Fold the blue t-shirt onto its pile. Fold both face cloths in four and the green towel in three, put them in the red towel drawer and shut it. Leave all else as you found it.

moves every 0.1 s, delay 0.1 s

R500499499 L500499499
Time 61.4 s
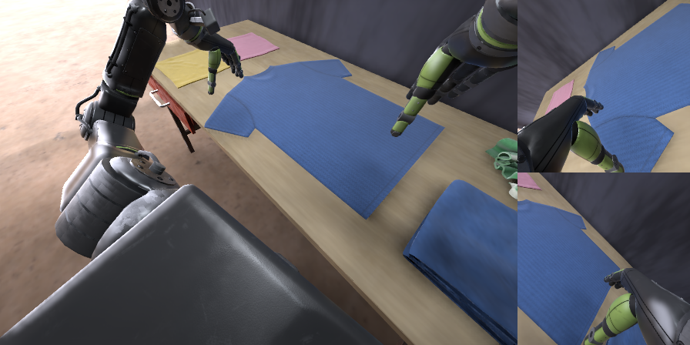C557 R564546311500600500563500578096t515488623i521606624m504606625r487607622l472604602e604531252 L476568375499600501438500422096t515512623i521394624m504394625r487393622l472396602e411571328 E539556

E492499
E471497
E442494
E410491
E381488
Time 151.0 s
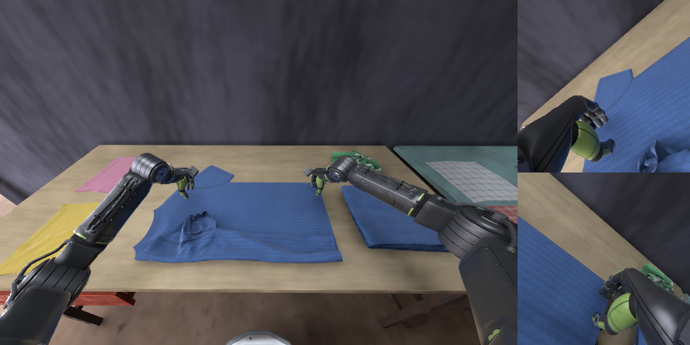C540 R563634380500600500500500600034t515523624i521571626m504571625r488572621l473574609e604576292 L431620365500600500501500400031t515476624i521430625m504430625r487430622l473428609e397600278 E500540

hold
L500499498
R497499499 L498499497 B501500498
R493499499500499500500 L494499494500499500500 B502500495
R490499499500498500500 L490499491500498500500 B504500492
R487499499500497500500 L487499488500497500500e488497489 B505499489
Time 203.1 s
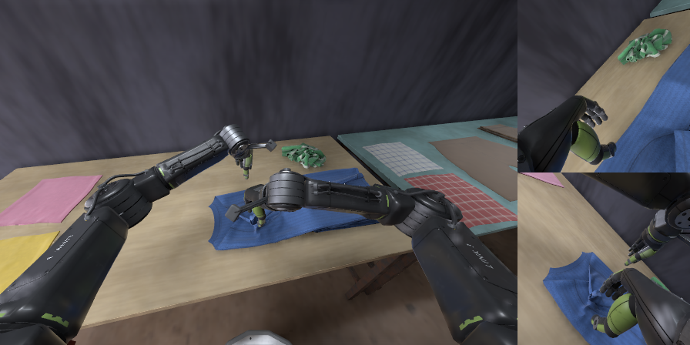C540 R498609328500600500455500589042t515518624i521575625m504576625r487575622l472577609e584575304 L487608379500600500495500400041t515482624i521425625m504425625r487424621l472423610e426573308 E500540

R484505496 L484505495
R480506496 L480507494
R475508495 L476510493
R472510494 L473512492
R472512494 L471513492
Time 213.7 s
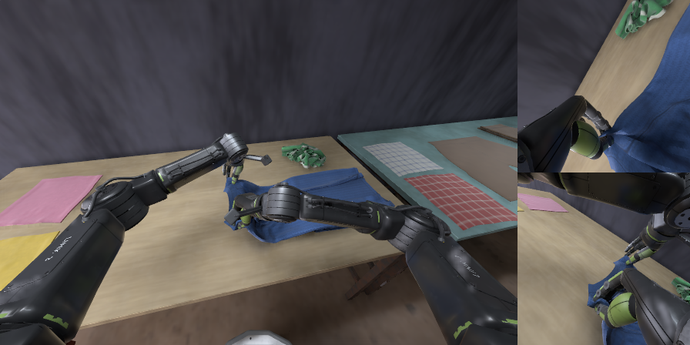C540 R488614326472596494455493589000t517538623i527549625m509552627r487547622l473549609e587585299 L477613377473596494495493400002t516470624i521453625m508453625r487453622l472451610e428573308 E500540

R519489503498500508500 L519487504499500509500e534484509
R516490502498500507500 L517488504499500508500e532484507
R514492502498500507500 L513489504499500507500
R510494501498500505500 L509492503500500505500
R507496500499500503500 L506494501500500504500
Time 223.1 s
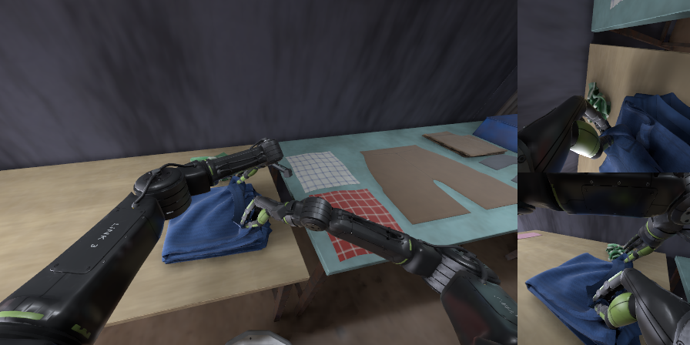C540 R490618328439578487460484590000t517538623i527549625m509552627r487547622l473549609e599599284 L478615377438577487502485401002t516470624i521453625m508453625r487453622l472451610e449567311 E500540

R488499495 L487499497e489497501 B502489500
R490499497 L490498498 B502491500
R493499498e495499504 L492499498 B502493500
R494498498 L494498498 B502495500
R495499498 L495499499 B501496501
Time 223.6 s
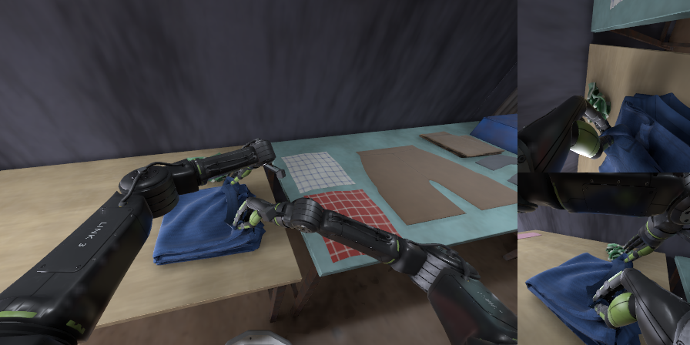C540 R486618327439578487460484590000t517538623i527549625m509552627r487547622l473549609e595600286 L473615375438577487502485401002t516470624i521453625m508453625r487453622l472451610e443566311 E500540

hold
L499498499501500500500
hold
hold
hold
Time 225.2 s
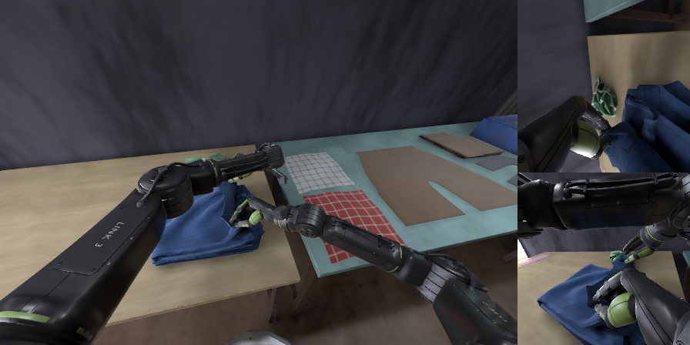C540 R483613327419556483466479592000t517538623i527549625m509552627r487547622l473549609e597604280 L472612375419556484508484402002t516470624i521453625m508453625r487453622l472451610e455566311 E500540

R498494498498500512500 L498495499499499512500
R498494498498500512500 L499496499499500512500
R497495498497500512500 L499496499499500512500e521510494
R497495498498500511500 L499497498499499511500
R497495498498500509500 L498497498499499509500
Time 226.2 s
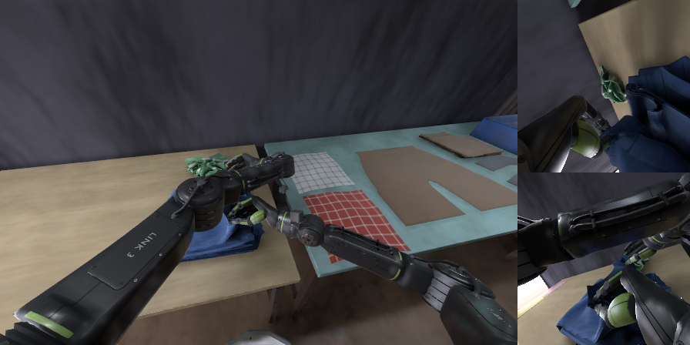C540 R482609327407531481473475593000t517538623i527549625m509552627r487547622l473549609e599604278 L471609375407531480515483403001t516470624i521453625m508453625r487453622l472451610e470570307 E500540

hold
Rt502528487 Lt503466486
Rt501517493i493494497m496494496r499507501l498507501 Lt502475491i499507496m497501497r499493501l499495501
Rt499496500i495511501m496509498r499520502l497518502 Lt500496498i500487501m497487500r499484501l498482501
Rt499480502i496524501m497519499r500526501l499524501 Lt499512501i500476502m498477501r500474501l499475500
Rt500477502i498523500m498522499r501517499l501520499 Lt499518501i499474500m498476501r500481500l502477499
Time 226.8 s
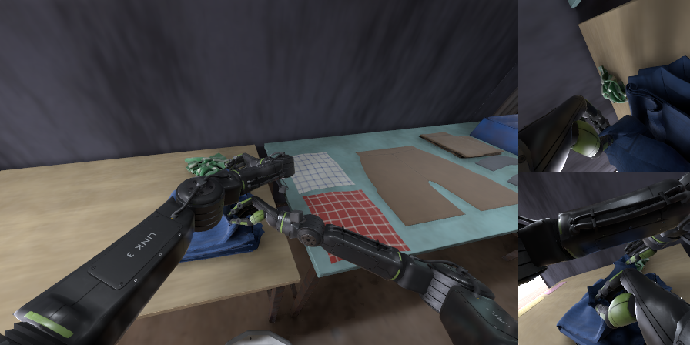C540 R482609326407531481473475593004t515537623i522556625m505556626r486560623l470561611e599605277 L471609375407531480515483403006t516466623i521446625m505445625r486442623l470440611e470570307 E500540

Ri498517499 Lm499484500r501491499
Rt500494500r501506499l502507499 Lt500506499i500492499m499492499r501494499
Ri500502500 Lt500501500i500498500
Lt500499500m500499500
L499499498
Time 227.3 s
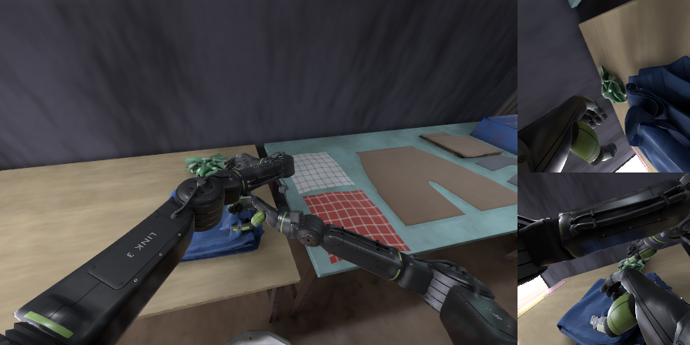C540 R482609326407531481472475593044t515517625i521577625m504576625r488576622l473579609e599605278 L471609375407531480515483403045t515483624i521423625m504424625r488424622l473422610e470570307 E500540

Ri500499500
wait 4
R497499498 L497499498
hold
hold
L499499499
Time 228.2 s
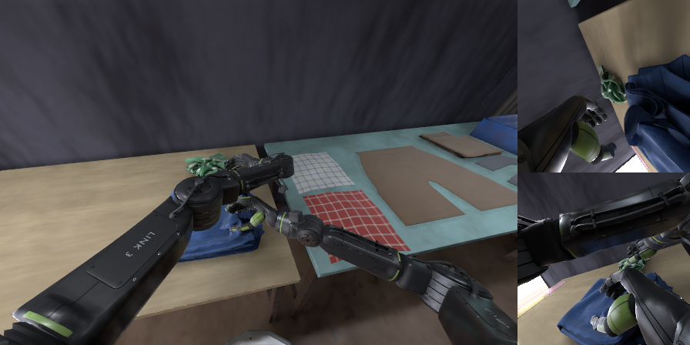C540 R481609326407531481472475593044t515517625i521576625m504576625r488577622l473579609e598605277 L470609375407531480515483403044t515483624i521423625m504424625r488423622l473422610e469570307 E500540

hold
hold
R499496499501500498500 L498496498501500498500
R499492499501500496500 L498492497501500495500e486498504
R500487499501500492500 L497488497502500492500
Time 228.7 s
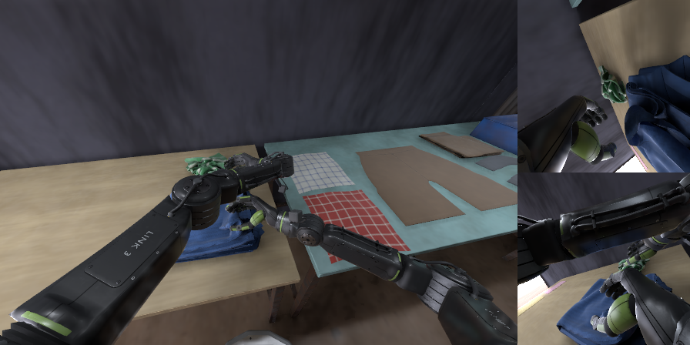C540 R481607326408535481471476593044t515517625i521576625m504576625r488577622l473579609e598606277 L470607374409536481514484402044t515483624i521423625m504424625r488423622l473422610e466569308 E500540

R502484499502500489500 L497485496502500490500
R504481500503500487500 L494482494503500487500
R506481500504500485500 L490481492503500484500
R508482500504501483500 L486481490503499483500
R509484500503501483500 L484483489503499483500
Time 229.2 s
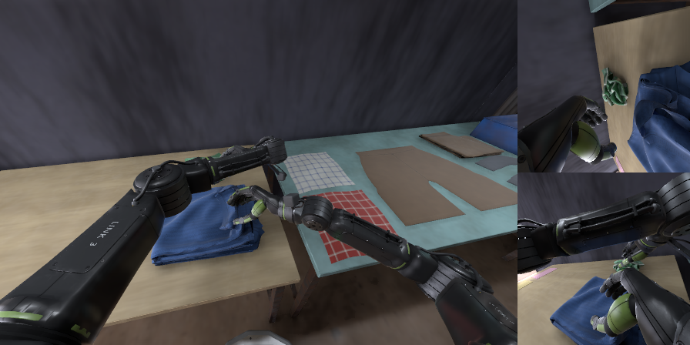C540 R485600327420557484467479592044t515517625i521576625m504576625r488577622l473579609e598600283 L467600371420558484510486401044t515483624i521423625m504424625r488423622l473422610e447564312 E500540

R511487500502501483500 L481485489503499483500
R512490500502502482500 L478487488503500483500e454498495
R513492499503502482500 L476490487503500483500e454500492
R513492499503501483500 L474490486503499483500
R514493500502501483500 L473491485503499483500
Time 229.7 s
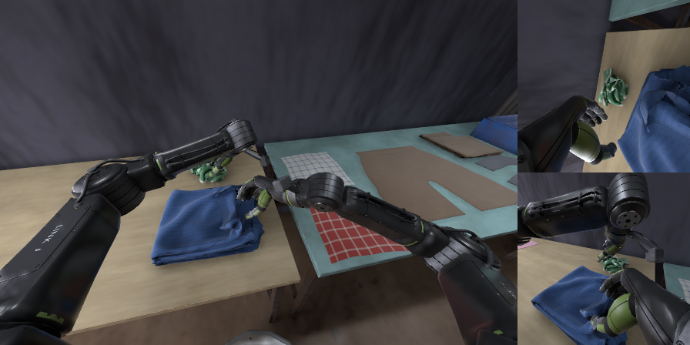C540 R493595328442580489464486592044t515517625i521576625m504576625r488577622l473579609e599587291 L457594365442581489506490401044t515483624i521423625m504424625r488423622l473422610e421564308 E500540

R514494500502501482500 L473492485503499483500
R514494500503502483500 L473492486503499484500
R515495501503502483500 L472493486503500484500
R515497501502502483500 L471495485503500484500
R515498501502502484500 L469496484503499484500
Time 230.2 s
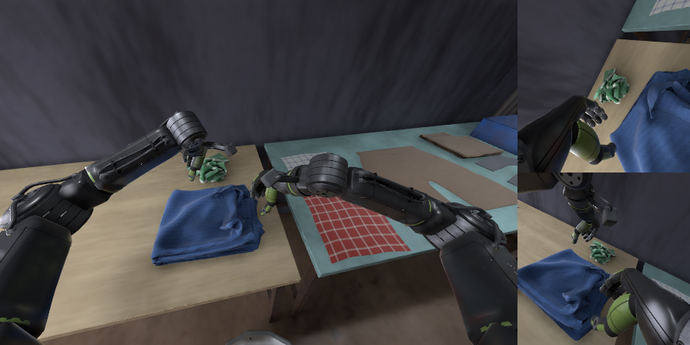C540 R503594329470595495464494593044t515517625i521576625m504576625r488577622l473579609e597576297 L443591357470595495503496400044t515483624i521423625m504424625r488423622l473422610e398569295 E500540

R515499501502503485500 L468498484503499485500e462504465
R515500502502504486500 L467500484502500486500e463502461
R514501502502504488500 L470501485502500488500e468500462
R512502502502504489500 L474502487502500490500e475499466
R510502501502503492500 L480501490502500492500
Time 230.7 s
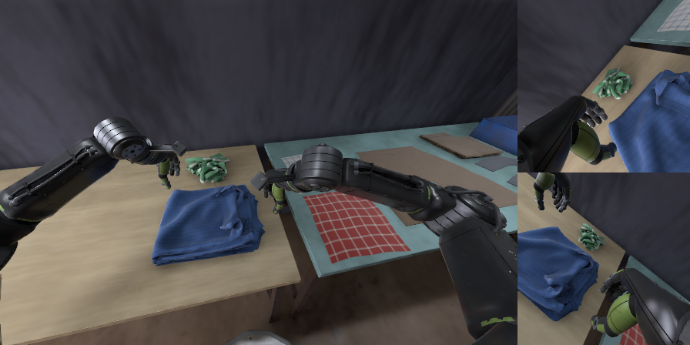C540 R512595330496600500470499596044t515517625i521576625m504576625r488577622l473579609e595569301 L426593349496600500503500400044t515483624i521423625m504424625r488423622l473422610e380570275 E500540

R508500500501502494500 L485500493501500495500
R505501500 L492500496500500497500
R502500500
L501499499
hold
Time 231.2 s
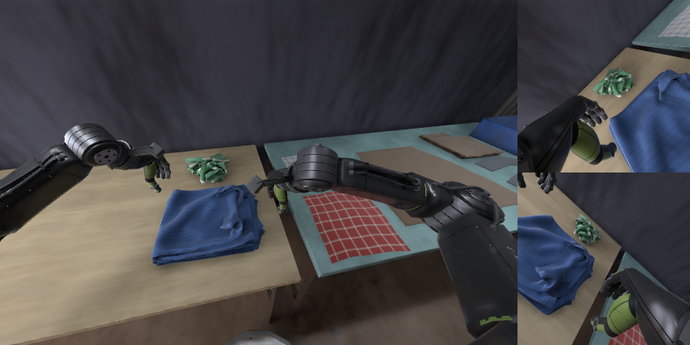C540 R513595331500600500472500596044t515517625i521576625m504576625r488577622l473579609e594568301 L423593348500600500503500400044t515483624i521423625m504424625r488423622l473422610e376570269 E500540

hold
hold
R502499499
R503499499 L503498499
hold
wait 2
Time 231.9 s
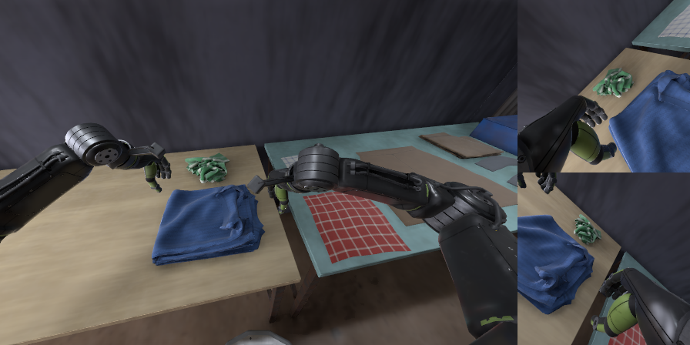C540 R514595331500600500471500596044t515517625i521576625m504576625r488577622l473579609e595568301 L424593348500600500503500400044t515483624i521423625m504424625r488423622l473422610e376570269 E500540

R496500498501499500500t500506500i500495500m500495500r500495500l500496500 L505501501499500500500t500495500i500505500m500505500r500506500l500503500
R490502497502499500500e491497505 L511503504498501500500
R484505497502499500500t500505500i500495500m500495500r500495500l500496500e488501507 L517505507496501499500t500495500i500505500m500505500r500506500
R480506497503499500500t500501500i501500500m500499500r500496500l500495500e481504509 L521507509495501499500t500496500i500505500m500504500r500503500l500503500
R474508496503498501500t500508498i500496499m501498499e476505510 L526510511494502499500t500493499m500502500l500504500
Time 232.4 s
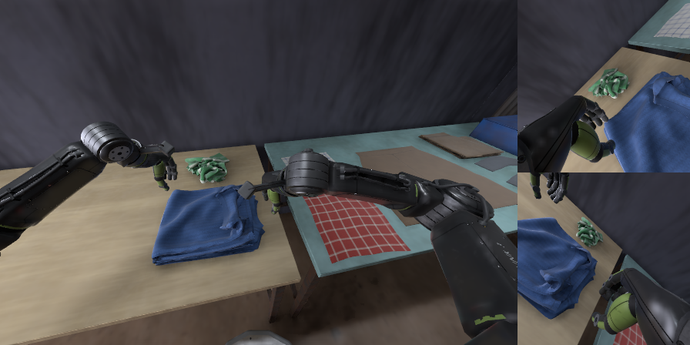C540 R506598330500600504470496595033t515523625i521571625m504571625r488570622l473572609e589568304 L431596351502600493501493400030t515476624i521431625m504430625r488430622l473426610e381571276 E500540

R470508495504497501500t500503500i500498500m500498500 L530511513493503498500t500498500i500502500m500502500
R469508494505497501500t500507499i499496500m500498500 L532511514492503498500t500492498i500505499m500503499
R469509494504498501500t501512497i500494499m500496499 L532511514492502498500t500501500i501500500m500501500
R469511495504498501500t500498500i500500501m500499500 L531512512492502499500i500499500
R469512495504497501500 L531514511493503499500t500504501
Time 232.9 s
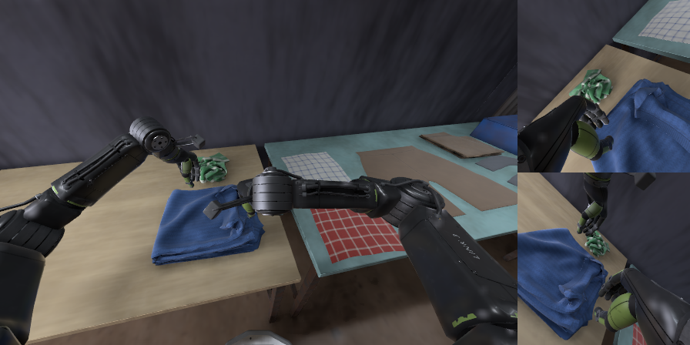C540 R490603328498599510466490593017t516534622i521565625m504567625r488569622l473571609e574572309 L446602358504598479496479402025t515473624i521433625m504432625r488431622l473428610e395575291 E500540

R470513494504497501500i500503501 L531515511495502498500
R473514495 L529516509497501499500
R477515496m500501500e478506501 L525516506
R482515496 L520515504500500500500
R487512497501500500500 L515512502
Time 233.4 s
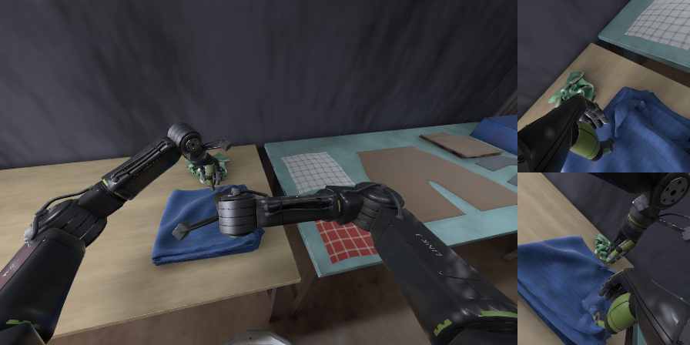C540 R475611326497599514463486592028t515526624i521568626m504568625r488569622l473571609e561576309 L460611363505596473494473404027t515474624i521432625m504432625r488431622l473429610e407578298 E500540

R491508498 L511509501
R496503498 L507504500
hold
hold
R501499499
hold
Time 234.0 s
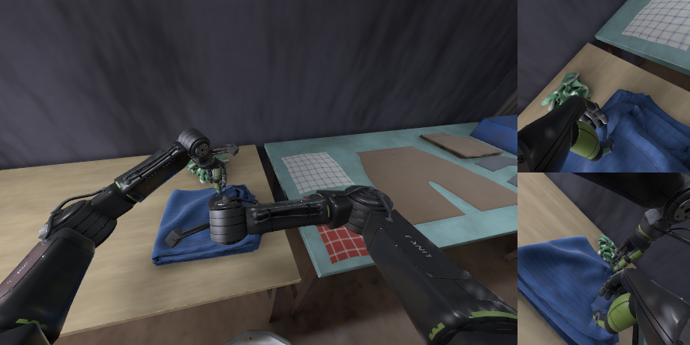C540 R473614326498599514463486592028t515525624i521568626m504569625r488569622l473571609e558578309 L463614364505596473494474404027t515474624i521432625m504432625r488431622l473429610e409580299 E500540

hold
R501501499 L500501498
R502504500 L501504498
R502508501 L501507499
R502510501 L501509499
R503510500500500501500 L501510499
R502510500499500501500 L501510499
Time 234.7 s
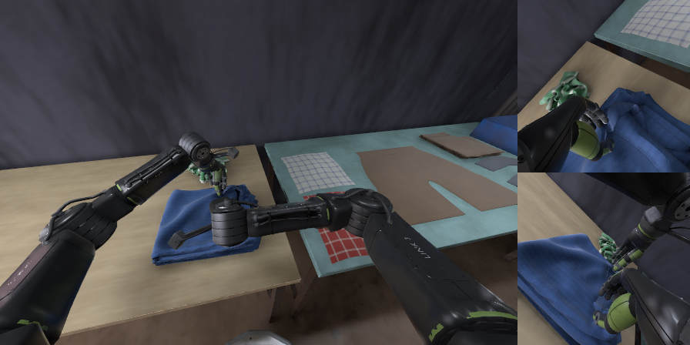C540 R473618326498599514463486592028t515525624i521568626m504569625r488569622l473571609e559581308 L463618363505596473494474404027t515474624i521432625m504432625r488431622l473429610e409582298 E500540

R502508500 L501508498500501500500
R502505500 L501505498
R501502500
hold
hold
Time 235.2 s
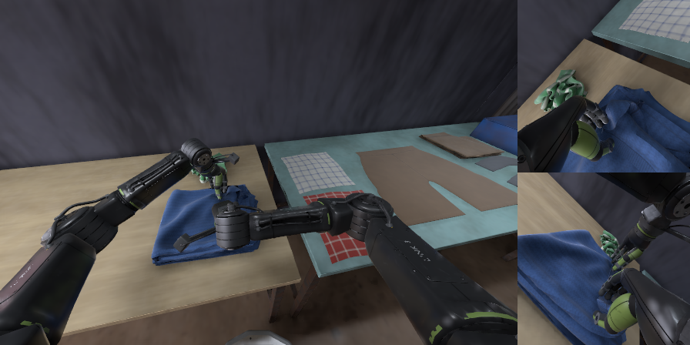C540 R473622327497599513463487592028t515525624i521568626m504569625r488569622l473571609e560582308 L463621363505596473493473404027t515474624i521432625m504432625r488431622l473429610e409583297 E500540

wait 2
Rt500504500i500494499m500495500r500495500l500495500 Lt500495500i500505500m500505500r500506500l500505500
hold
Ri500494500m500495500r500495500l500495500 Li500505500m500505500r500506500l500505500
Rt500503500i500496500m500495500r500495500l500494500 Lt500496500i500505500m500505500r500506500l500506500
Rt500503500i500496500m500495500r500495500 Li500505500m500505500r500506500l500506500
Rt500503500i500495500m500495500r500494500l500494500 Lt500497500i500505500m500505500r500506500l500506499
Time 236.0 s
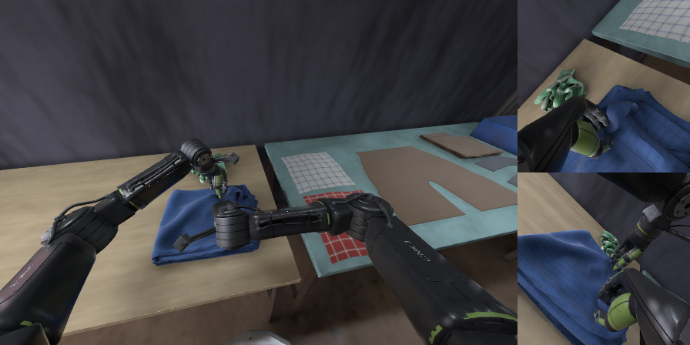C540 R473622327497599513463487592015t515531624i521560625m504560625r488561622l472562609e560582308 L463621363505596473493473404013t515468624i521440625m504440625r488440622l472438610e409583297 E500540

Rt500503500i500496500m500495500r500494500l500494500 Lt500496500i500505500m500505500r500506500l500506499
Rt500503500i500495500m500495500r500494500l500494500 Lt500496500i500505500m500505500r500506500l500506500
Rt500504500i500495500m500495500r500494500l500494500 Lt500496500i500506500m500505500r500506499
Rt500504500i500495500m500495500r500494500l500494500 Lt500496500i500506500m500505500r500506499l500505500
Rt500504500i500495500m500495500r500494500l500494500 Lt500496500i500506499m500505500r500505500l500506500
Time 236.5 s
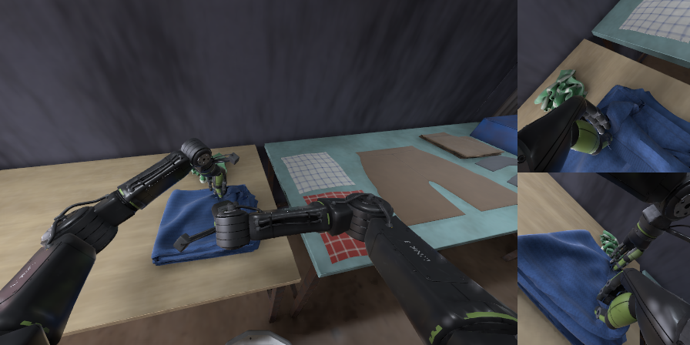C540 R473622327497599513463487592002t515535624i521553626m504553626r488552622l472553610e560582308 L463621363505596473493473404000t515462624i521447626m504447626r488450621l472446609e409583297 E500540

Rt500504500i500494499m500494500r500495499 Lt500496500i500506498m500505500
Rt500506500 Lt500495500m500505500r500502500l501503500
Rt500504499i500497499m500498499 Lt500494500i500503499
Rt501517495i499490497m501494497 Lt500493499
Rt503529488i498483493m501490495 Lt500492499
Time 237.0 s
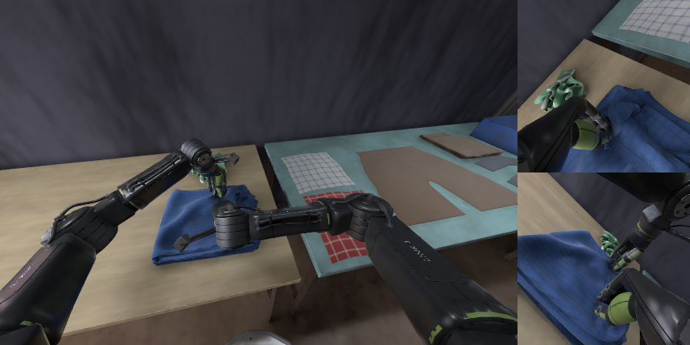C540 R473622327497599513463487592001t515535625i522551626m503550627r488548622l472549610e560582308 L463621363505596473493473404000t515460626i521450626m504453626r488453622l473451609e409583297 E500540

Rt504538482i497479490m501487494 Lt501485494i499507497m501504497
Rm502487493 Lt503474488i498514494m501508495
Ri499479490 Lt505465481i497520491m501510494
Lt505467482
Lt505469483i498521490
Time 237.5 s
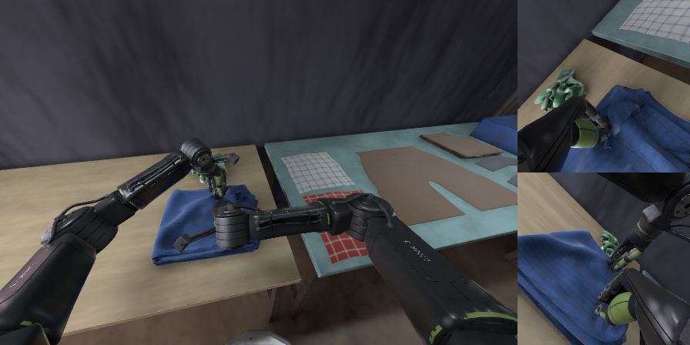C540 R473622327497599513463487592000t515536625i521550626m501550627r488548622l472549610e560582308 L463621363505596473493473404000t515454624i522448626m505453625r488453622l473451609e409583297 E500540

hold
hold
hold
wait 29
R502497499 L501497500
R502495499 L502494500
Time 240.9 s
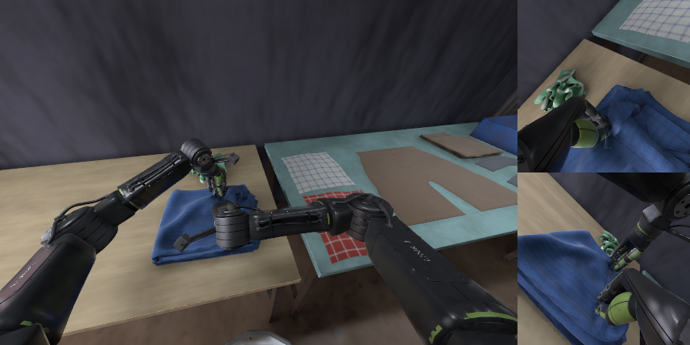C540 R474621327497599513463487592000t515536625i521550626m501550627r488548622l472549610e560582308 L463621364505596473493473404000t515454624i521448626m505453625r488453622l473451609e409583297 E500540

R503491499 L504491500
R504489499 L506489500500499500500
R506487500 L507487500
R508487501 L509487501
R511488501e510490502 L512488501
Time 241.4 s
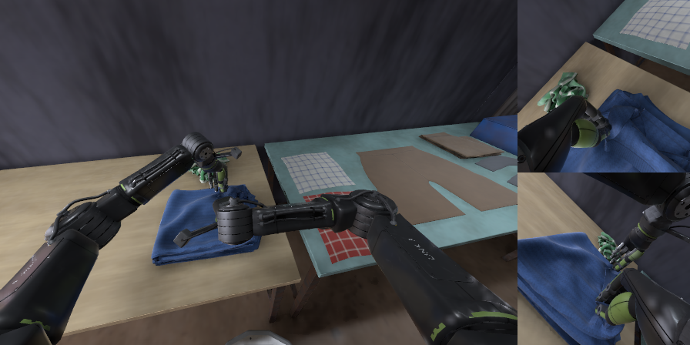C540 R476615327497599513463487592000t515536625i521550626m501550627r488548621l472549610e562580308 L467615364506596473494473404000t515454624i521448626m505453625r488453622l473451609e411581300 E500540

R512490501 L513489501
R511491501 L512491501
R509493501 L510493501t500502500i500502499m499497500r500496500l500496500
R507494500 L508494501t500503500i500501499
R505496500 L505495500m499497500
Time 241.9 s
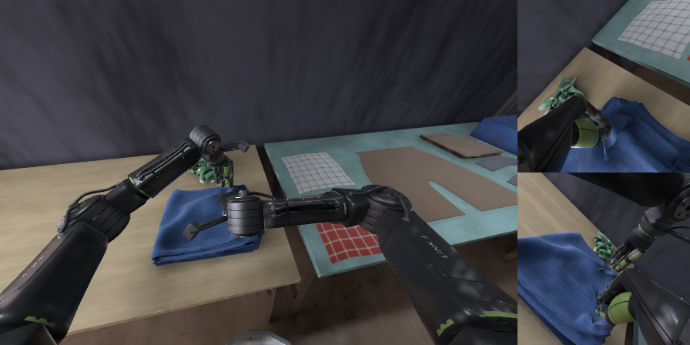C540 R481612328497599513463486592000t514536625i521550626m501550627r488548621l472549610e567577309 L472612365506596473494473404000t515456624i522447626m504451625r488450622l473448609e415579302 E500540

R503497500 L503496499t500499499i500503499
Lt500497499m499499500
L501499499
hold
Lm500501500
Lm501501500
Lt500498499m500501500
R502499499 L500499499t500501500i499500500m500498500r500497500l499498500
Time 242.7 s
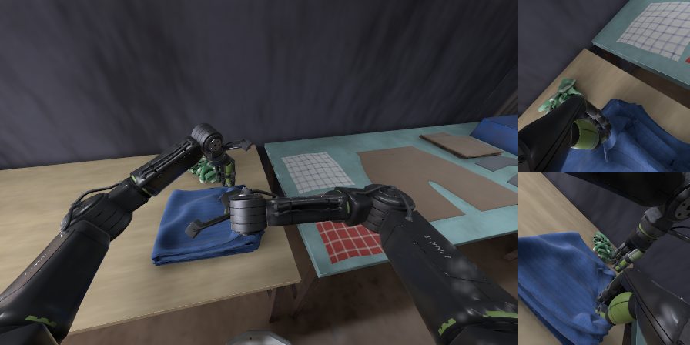C540 R481612328497599513463486592000t514536625i521550626m501550627r488548621l472549610e567576309 L472611365506596473494473404000t514456623i522447626m504450625r488449622l473447609e416579303 E500540

R505499500 L499499498t500511501i501491501m500492501r500489501l500493500
R508500501 L497499498t500519500i500486500m500484500r500485501l500486500
R511500501 L497499498t500519500i500484500m501483500r500489500l500487500
R514500501501500499500 L496499498t500512500i499489499r500492499l500492500
R516500502 L495499498500501499500t500505500r500494499l500493500e494498498
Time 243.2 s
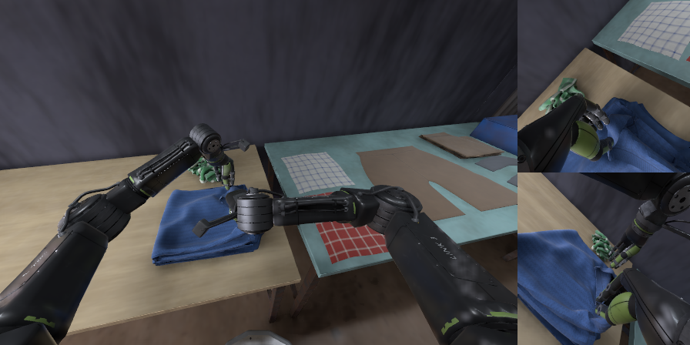C540 R487612329498599514463486592000t514536625i521550626m501550627r488547621l472549610e572577308 L470612365506596473494473404031t514477624i522430626m504431626r488433622l472432609e415579302 E500540

R516501502 L494500498m500498500
R516503502 L493500498
R515506502 L494501497t500499501i500501500
R514509501 L493501497
R512509500 L493501497
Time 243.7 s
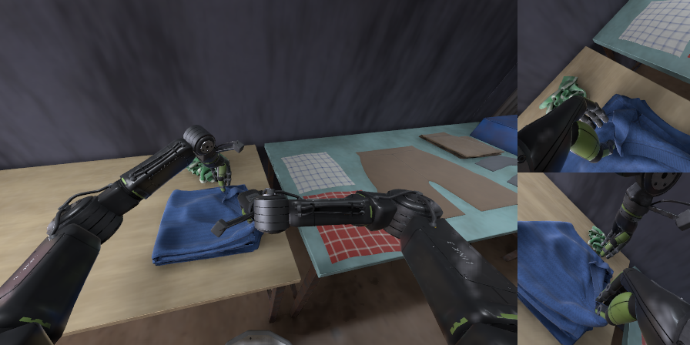C540 R494615331498599514463486592000t514536625i521550626m501550627r488547621l472549610e580578305 L467612364506596473493473404031t515477625i521430626m504430626r488430621l472428609e411579300 E500540

R510507500 L494501498
R508506500 L496501498
R507504500 L497500498
R504502500 L498500499
hold
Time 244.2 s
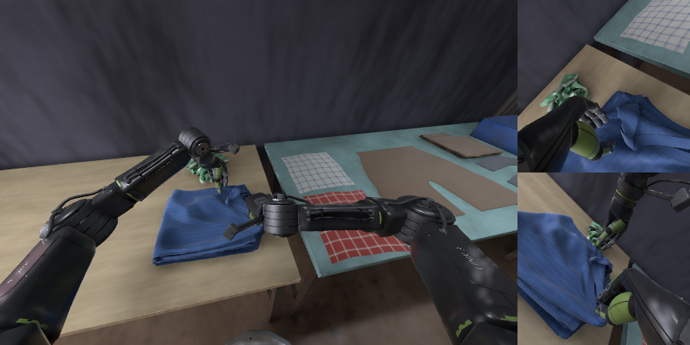C540 R498618331498599514463486592000t514536625i521550626m501550627r488547621l472549610e585580303 L464613364506596473493473404031t515476625i521430626m504430626r488430621l472428609e409579299 E500540

R501499499 L500499499
hold
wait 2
R500499499 L503499497501500501500
L505500496502500501500
R500499499 L508501494502500501500
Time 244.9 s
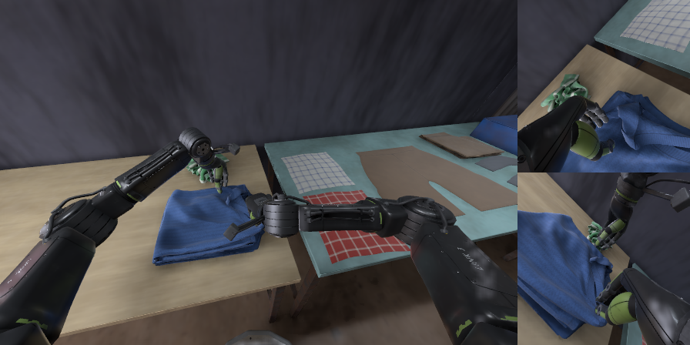C540 R498618331498599514463486592000t514536625i521550626m501550627r488547621l472549610e585580303 L466614363505597475493475403031t515476625i521430626m504430626r488430621l472428609e409580299 E500540

L510502492503500501500
R499499499 L512502491504500501500
R499499498500500501500e499497501 L513503490504499501500
R499499498 L513505490504499501500
R499499499 L511507491504500501500
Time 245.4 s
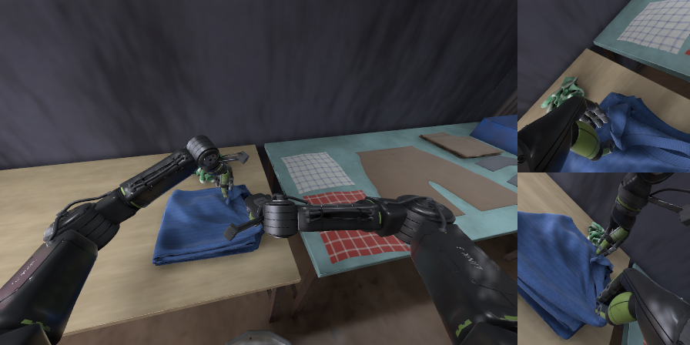C540 R497618331497599514463486592000t514536625i521550626m501550627r488547621l472549610e584579303 L472617359503598482494482402031t515476625i521430626m504430626r488430621l472428609e410582298 E500540

R498500499 L508509494
R498500499 L506511496501500500500
R499500499 L503512497
R499500499 L501511498
L500508499
